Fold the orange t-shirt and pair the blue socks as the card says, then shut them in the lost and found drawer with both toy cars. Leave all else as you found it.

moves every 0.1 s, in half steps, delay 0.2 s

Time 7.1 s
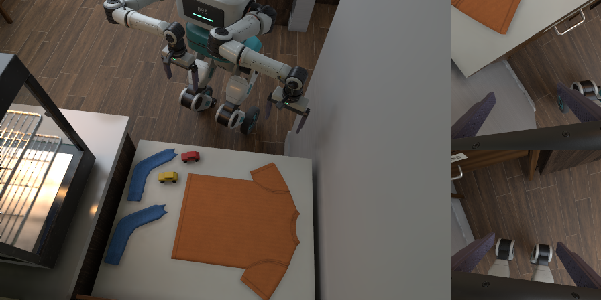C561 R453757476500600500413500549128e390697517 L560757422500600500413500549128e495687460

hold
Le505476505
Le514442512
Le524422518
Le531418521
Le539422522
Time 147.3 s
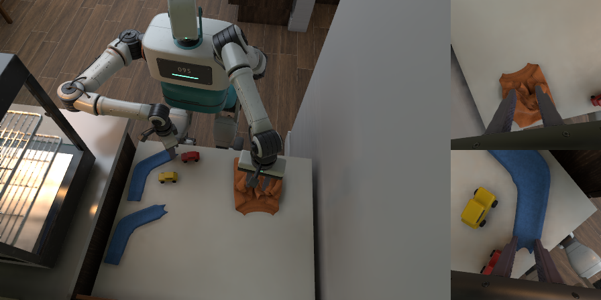C561 R445777397500600500450500586034e371704412 L526731342500600500403500524040e503647412

R500504500
hold
R500502500
R500502500
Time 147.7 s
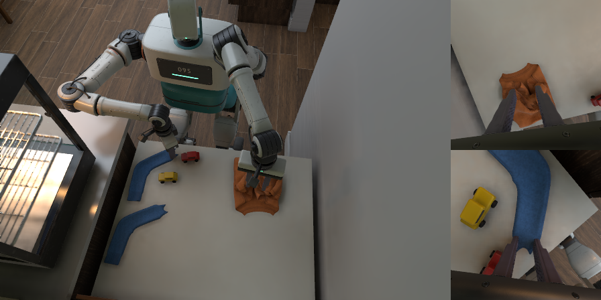C561 R445777397500600500450500586031e371705412 L526731342500600500403500524040e503647412

R500504500500500500495
R500506500
R500506500
R500508500
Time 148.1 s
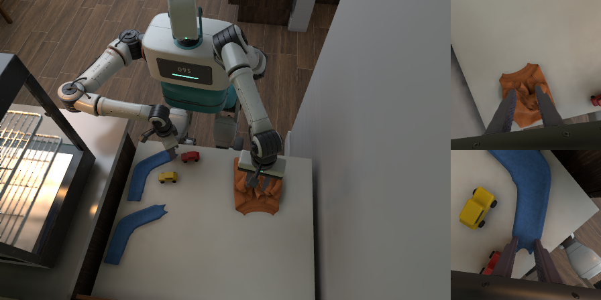C561 R445778397500600500450500586033e371705412 L526731342500600500403500524040e503647412

R500508500500500500497
R500506500
R500506502500500500496
hold
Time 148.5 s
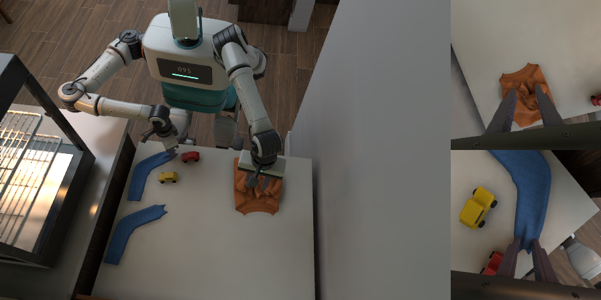C561 R445778397500600500450500586025e371705412 L526731342500600500403500524040e503647412

R500506500500500500494
hold
R500506500502500500492
hold
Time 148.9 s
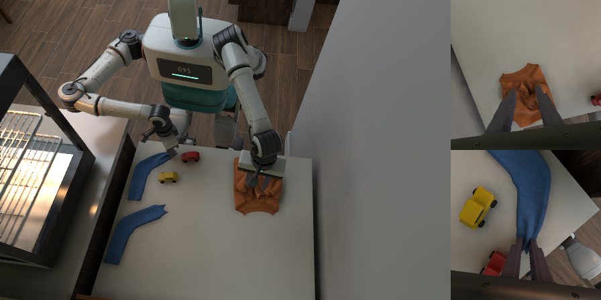C561 R445778397500600500450500586015e371705412 L526731342500600500403500524040e503647411

R500506502500500500500
hold
R500506500500500500495
hold
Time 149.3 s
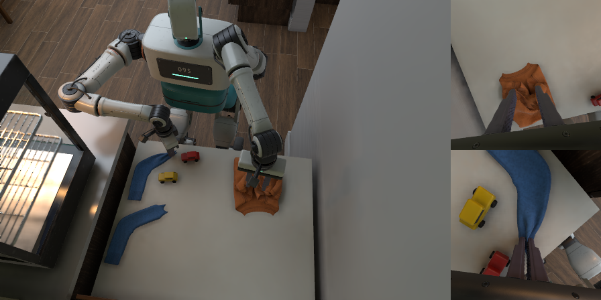C561 R445778397500600500450500586005e371705411 L526731342500600500403500524040e503647412

hold
hold
hold
R500508500
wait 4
R496490498
R491476493498500498500
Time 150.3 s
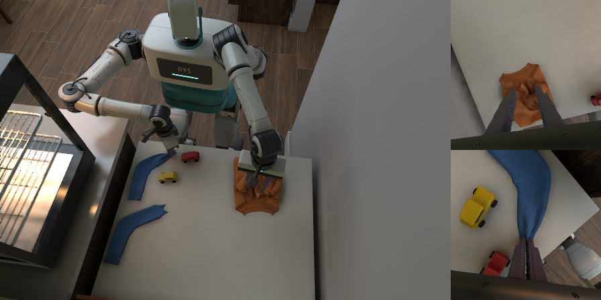C561 R445778397500600500450500586003e371705411 L526731342500600500403500524040e503647412

R485458489
R483444486498502498500
R484438482496502498500
R484440480496502498500
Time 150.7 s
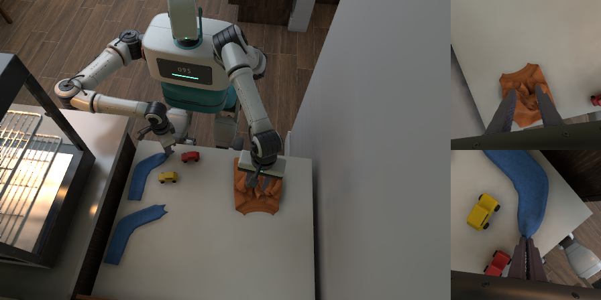C561 R443771396501600499450502587003e369703413 L526731342500600500403500524040e503647412

R486440479496502498500
R486440477494502497500
R488440475492502497500
R488440473492502495500
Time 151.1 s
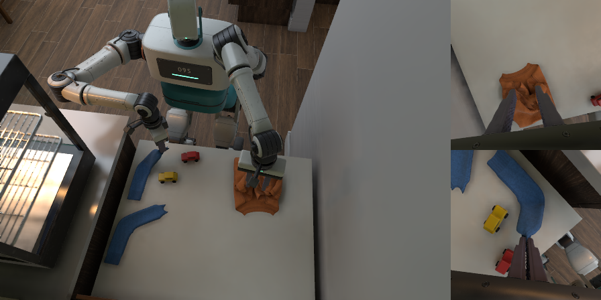C561 R439758391503600496451505587003e366697416 L526731342500600500403500524040e503647412

R489440471490502495500
R487440469490502495500
R485440468490502495500
R485442468490502495500
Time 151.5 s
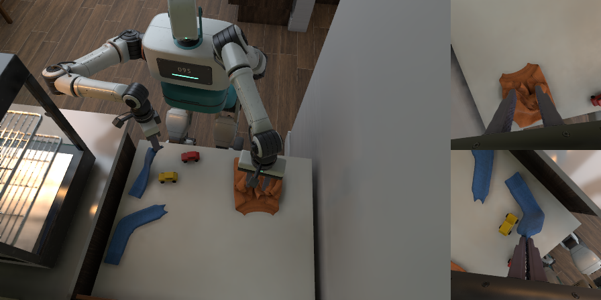C561 R437745385506599489453513587003e363691419 L526731342500600500403500524040e503647412

R485444466490502495500
R485446465490502495500e495474514
R485448465490502495500e495478512
R483452462488502497500
